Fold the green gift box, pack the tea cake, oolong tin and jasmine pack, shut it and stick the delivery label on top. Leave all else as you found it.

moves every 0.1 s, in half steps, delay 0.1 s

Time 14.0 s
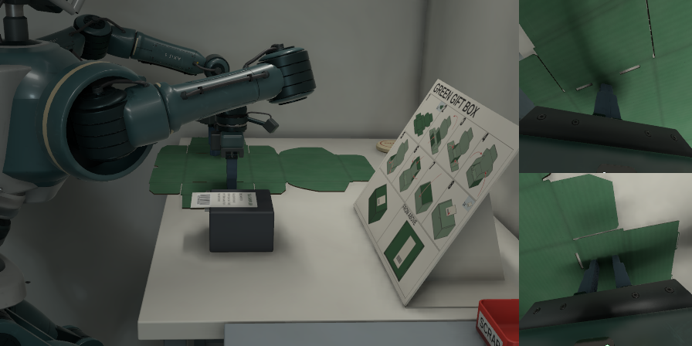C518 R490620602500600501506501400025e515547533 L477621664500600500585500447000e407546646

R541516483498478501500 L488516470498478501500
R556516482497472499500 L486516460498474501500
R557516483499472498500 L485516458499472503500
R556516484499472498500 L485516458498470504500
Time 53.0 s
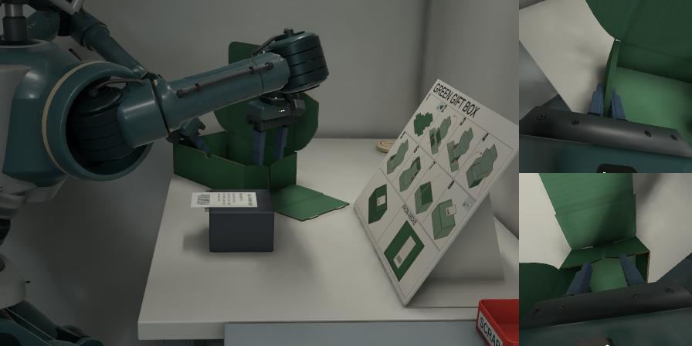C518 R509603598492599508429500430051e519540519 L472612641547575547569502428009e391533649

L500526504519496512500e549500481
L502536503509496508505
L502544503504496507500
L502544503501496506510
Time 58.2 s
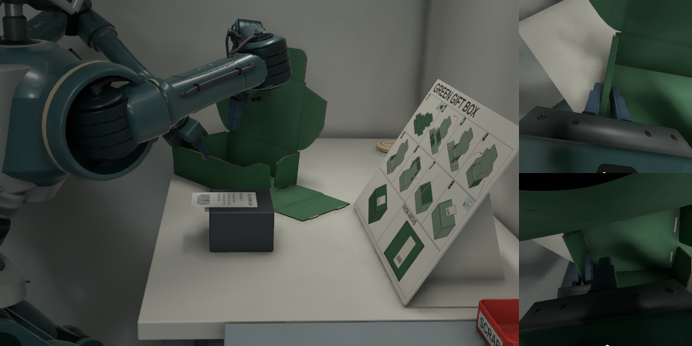C518 R489593629485598515568521429000e506544546 L472614640542575552569511429018e396533647

hold
hold
R502502499
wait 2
R501500502
hold
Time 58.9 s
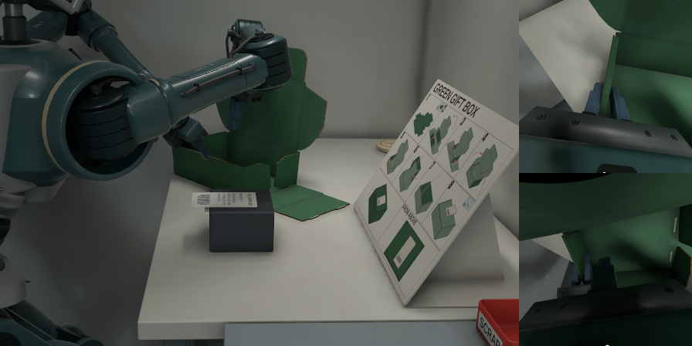C518 R489593628485598515567521429000e506543545 L472614640542575552569511429018e396533647

hold
R508500491 L505510504489498501497
R517498481e513490479 L508504502475498505500
R523496475 L507506505474498508500
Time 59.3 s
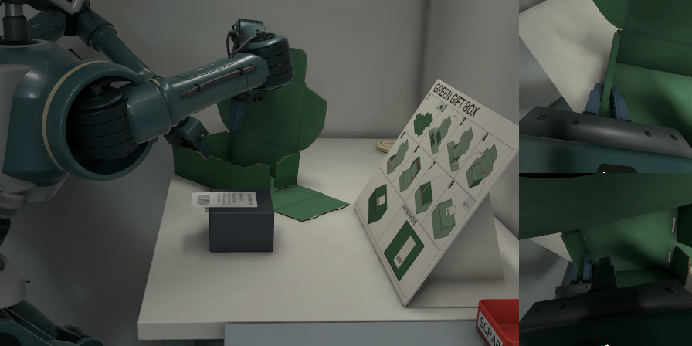C518 R491593626485598515567521429000e508543543 L473615640540581544569506428015e394533648

R519494477 L504510502476498511500
R513496486 L501514502478498515500
L503514501479500516500
R500502500 L502510499487500510500
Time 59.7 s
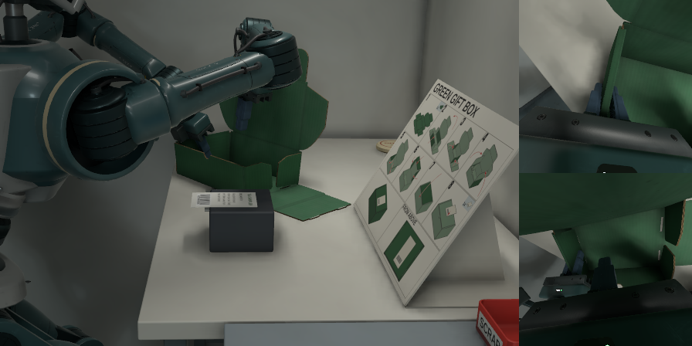C518 R494592623485598515568521429000e510542540 L474617641531590530569500428015e393535649

L500506500
hold
L501502502501500502492
L501502502501500502492
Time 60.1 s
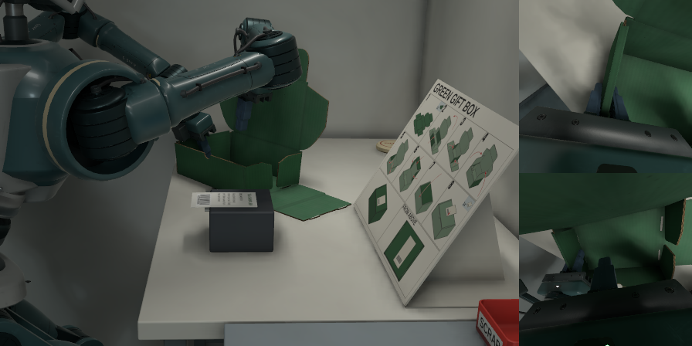C518 R494592623485598515568521429000e510542540 L474618641529591528569500428011e393535649

L500500500500500500494
L498500501500500500495
hold
hold
L500500500
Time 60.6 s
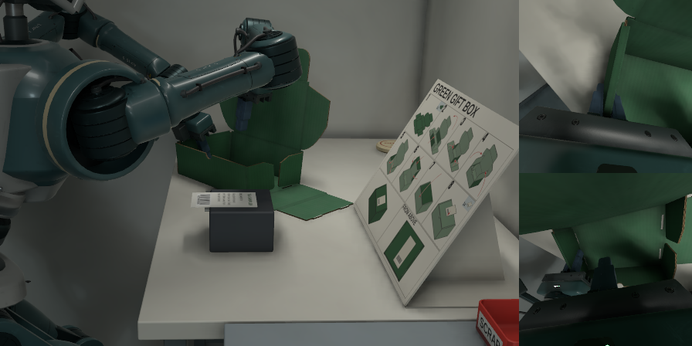C518 R494592623485598515568521429000e510542540 L474618641530591528569499428009e393535649

L500498500503500498500
L500498500506500494500e501490495
L500498500508500493500
L500498500508500493500
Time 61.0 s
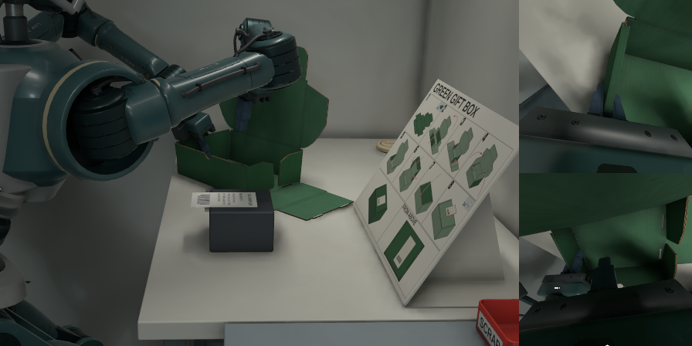C518 R494592623485598515568521429000e510542540 L474617641532590530569499428009e393534649

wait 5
R500500500
hold
hold
R500500500 L504508502508500498508
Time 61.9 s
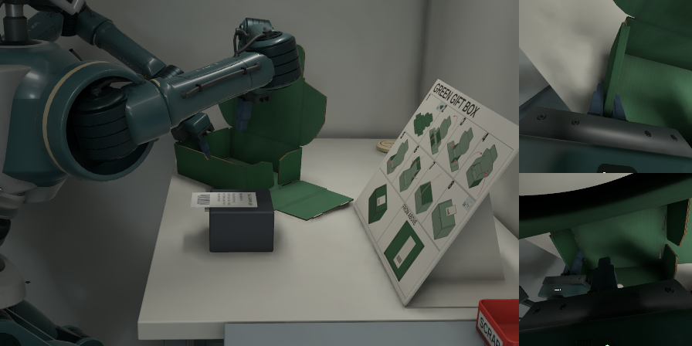C518 R494592623485598515568521429000e510542540 L473616641534589531569499428009e393533649

L506514503513500499500
R500500500 L504520502515500503500
L501524502514500508508
L498530501
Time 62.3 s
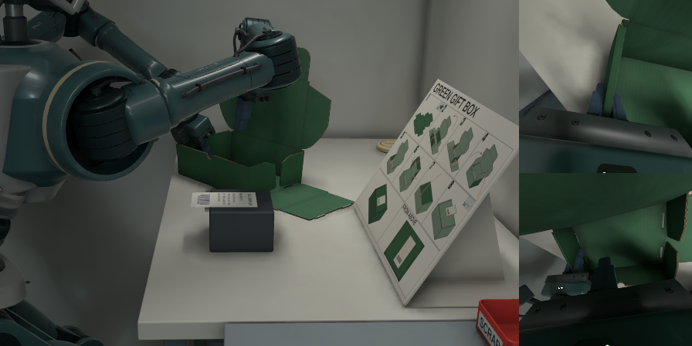C518 R493592623485598515568521429000e510542540 L474617641533587536568504427011e396533648

L498534501509498504508
L498538501
L497538499
hold
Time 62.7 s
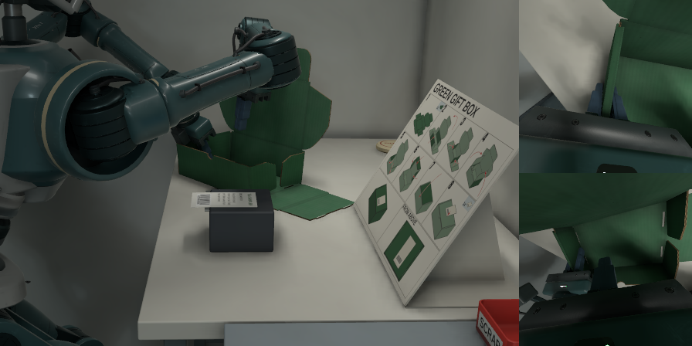C518 R493592623486598515568521429000e510542540 L474618641533587537568506427012e396534647

hold
hold
L498536501
hold
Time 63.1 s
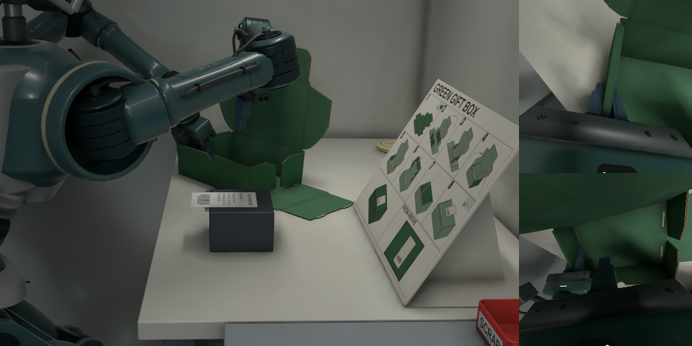C518 R493592623486598515568521429000e510542540 L474618641532587537568506427012e396534647

hold
hold
hold
hold
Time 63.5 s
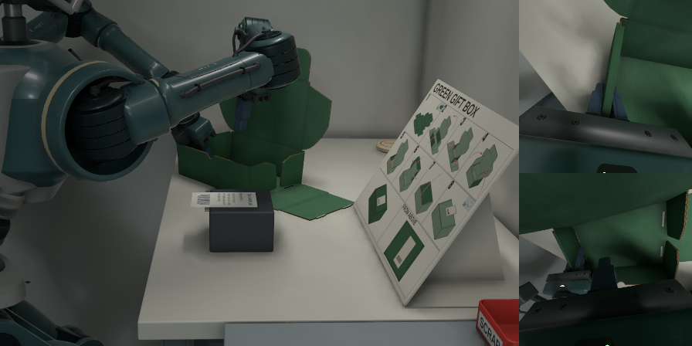C518 R493592623486598515568521429000e510542540 L474618641532587537568506427012e397534647

hold
hold
hold
hold
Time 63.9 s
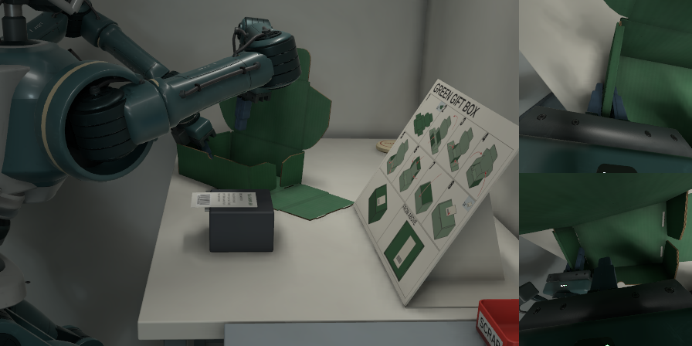C518 R493592623486598515568521429000e510542540 L474618641532587537568506427012e397534647

hold
hold
hold
hold
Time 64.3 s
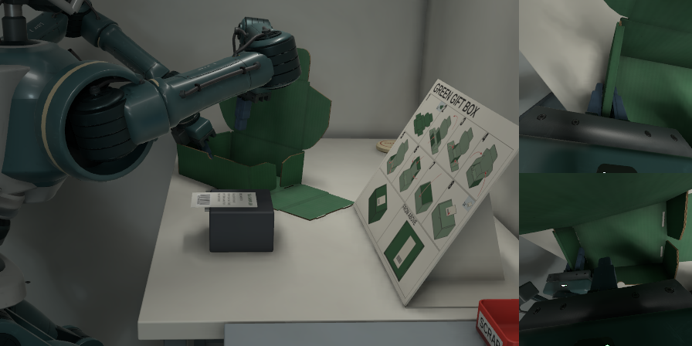C518 R493592623486598515568521429000e510542540 L474618641532587537568506427012e397534647

L501530497503496498490
L502524496502494496500
hold
L498524501507498500495
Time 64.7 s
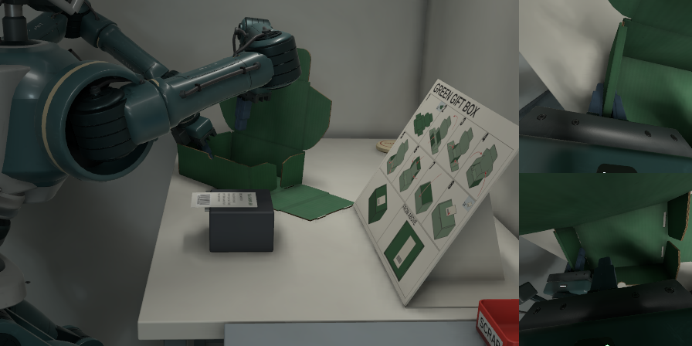C518 R493592623486598515568521429000e510542540 L475618640533588535570502428010e396534648

L498528501511498503495
L498534501512498505495
L498538501513498506500
L498542501
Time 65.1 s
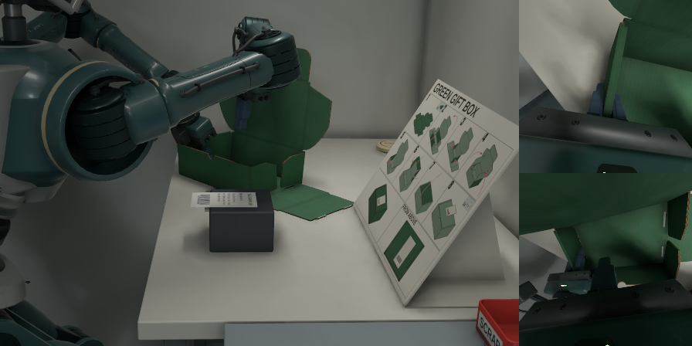C518 R493592623486598515568521429000e510542540 L475618640533588535570502428010e396534648

L498542501513498506500
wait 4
L499544498516498507510
L501544497517498509506
hold
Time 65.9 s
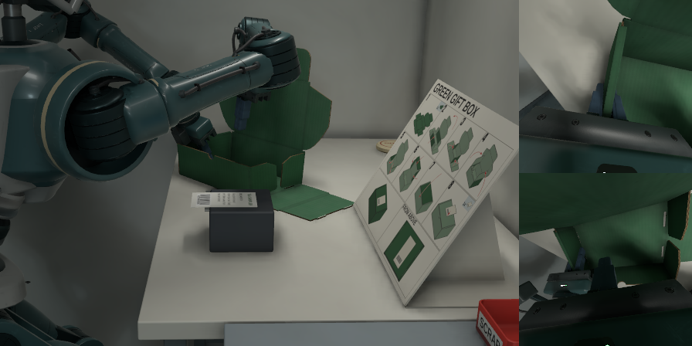C518 R493592623486598515568521429000e510542540 L475618640532587536569505428017e398534647

L500544500
hold
hold
L500544500
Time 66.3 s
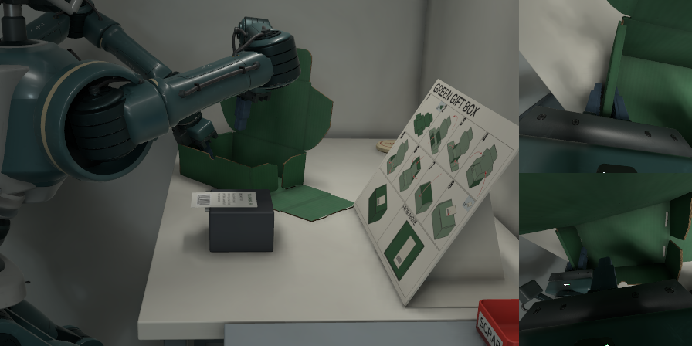C518 R493592623486598515568521429000e510542540 L475619640530588537568507428016e398534647

hold
hold
hold
hold
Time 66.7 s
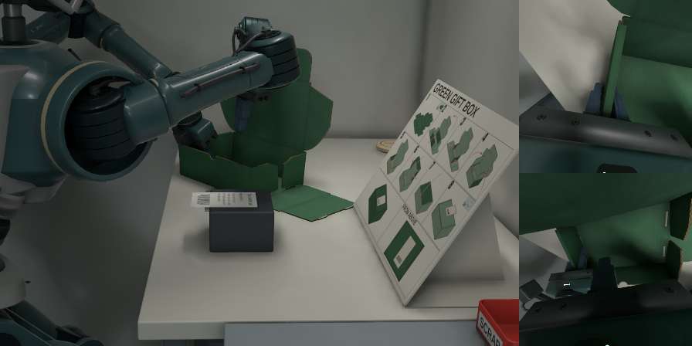C518 R493592623486598515568521429000e510542540 L475619640530588537568508427016e399534647

hold
L503528498507496496500
L507514496503496494500
L507502496503496494500
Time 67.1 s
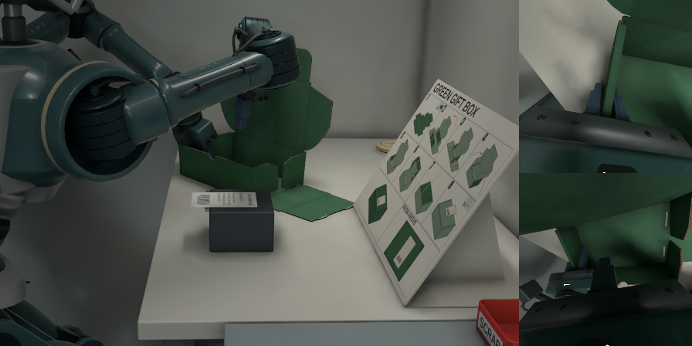C518 R493592623486598515568521429000e510542540 L475619639531588536568506427016e398534647

L504494500502496492500
L503496501
hold
hold
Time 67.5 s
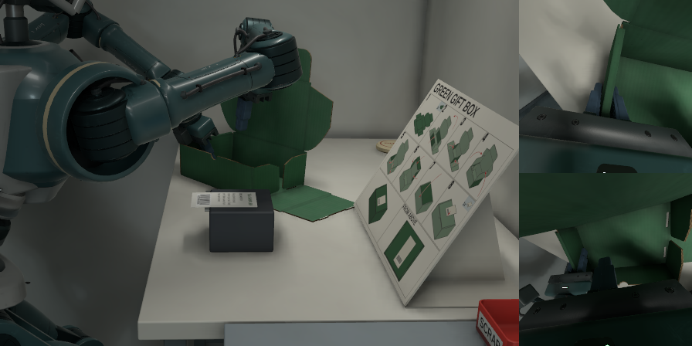C518 R494592623485598515567521429000e510542540 L476617639533587536570503428016e397534647

L500500500
hold
hold
hold
hold
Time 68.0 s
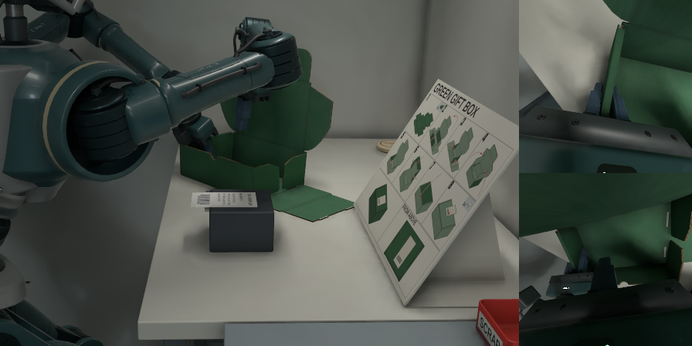C518 R493592623485598515568521429000e510542540 L476617639534587537570503429016e397534647

hold
L498502501
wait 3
R519502473495534503514 L500508500499500498500
R536504447489570504527 L500514500498500497500
R544504436485586506500 L500516500
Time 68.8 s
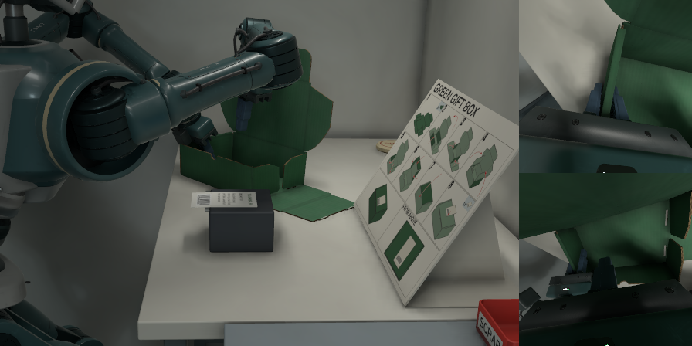C518 R496592619487598515554520418006e513541535 L476617639534586537570502429016e397534648

R541504439485584506531e520480447
R544506440485584506500e517480449
R543508443486586508532 L498512501
R540514454488586507500
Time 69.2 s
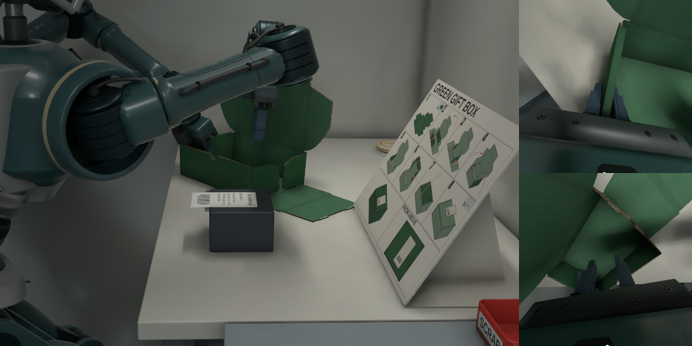C518 R505593606490599511494511401042e517537523 L476618639534587536570501429016e397534648

R536518466489584504530
R533522472489580504500
R528524477490568503516
R518524487494540501500e500498493
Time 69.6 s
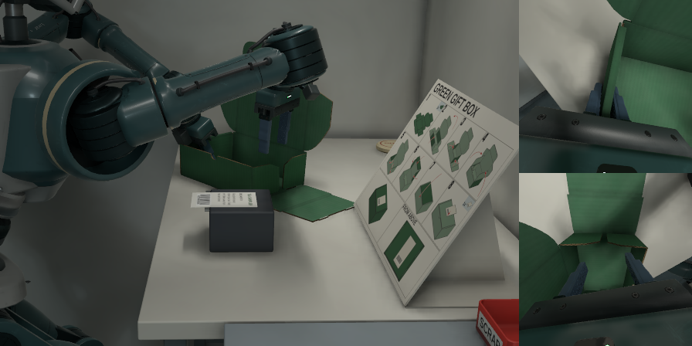C518 R513597598492599508438502422078e518537518 L476618639534587535570501429016e397534648

R505524497
R500522500500502500500
R500522500
R500520500
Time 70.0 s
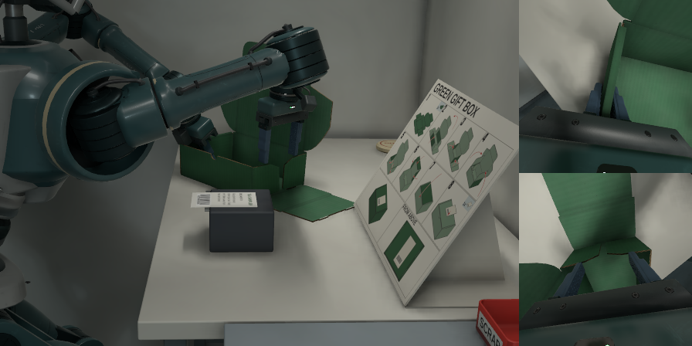C518 R514602597493599508429500430080e519538518 L476618639534587535570501429016e396535648

R500524500498500501485
R500524500
hold
hold
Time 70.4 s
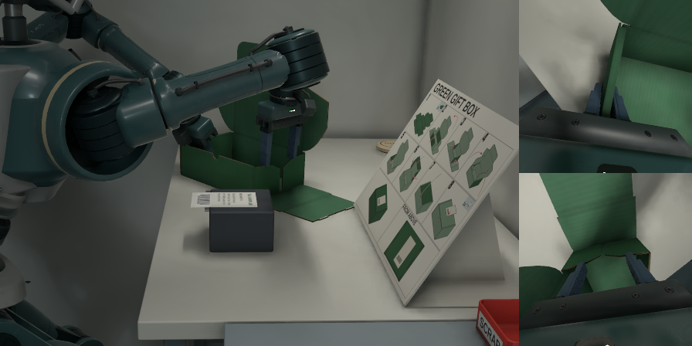C518 R514603597492599508429500430067e519539518 L476618639534587535570501429016e397535648

R503520501500500500484
hold
hold
hold
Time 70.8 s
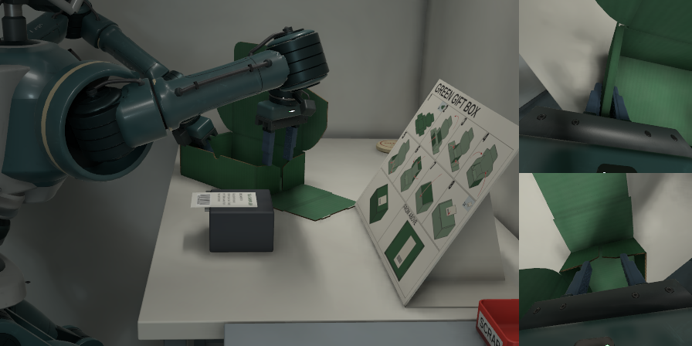C518 R514603597492599508428499430052e519539518 L476618639534587535570501429016e397535648

L501512502502500499484
hold
R504518502501498497500 L501512502
hold
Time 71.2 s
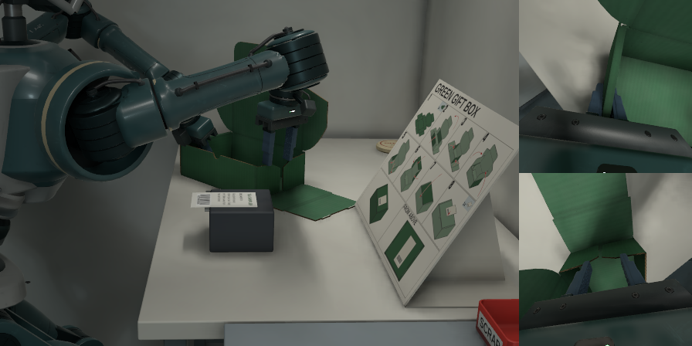C518 R514603597492599507428499430052e519539519 L475618639534587535571501429010e396535648

R503514501502496496493
R498488497511480487500
R500462488519460477485 L501512502
R516468468512440481500 L495512503
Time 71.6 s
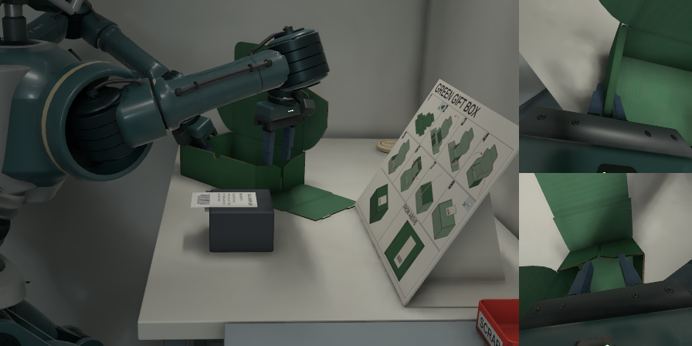C518 R513601596497599511436507423041e519537514 L475618639534587535571501429009e396535648

R537492444501428490489 L485512506
R549510433493422495500e512516445 L479512507504502500500
R549510433491422496489e509514451 L477512508504504500500
R550510435490422494500e505512453 L478512510
